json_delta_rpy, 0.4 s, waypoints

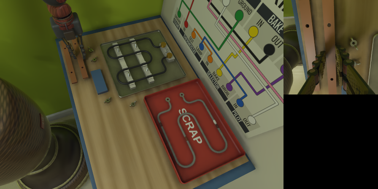R 398 225 45, 0 0 -100, 100 7 0, 21. Camera 473 -305 651, 19 41 -89, 95 -30 7

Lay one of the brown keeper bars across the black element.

{"arm": {"position": {"x": 54.1, "y": -28.8, "z": 48.2}, "rotation": {"roll": -0.1, "pitch": -0.1, "yaw": 0.0}, "grip": 0.10}}
